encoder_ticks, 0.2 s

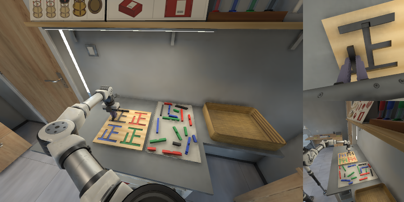R joints -64 96 102 69 80 81 3, 784 320 31, 0 0 -100, -12 -99 0, 13. Torso joints 616. Base. Head 3 38. Camera 256 4 600, 79 4 -62, 5 -100 0
1317,3138,3208,2835,2960,2972,2085,13,616,0,0,2048,2082,2481

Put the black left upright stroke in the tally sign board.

1318,3138,3209,2835,2959,2972,2085,24,616,0,0,2048,2082,2481
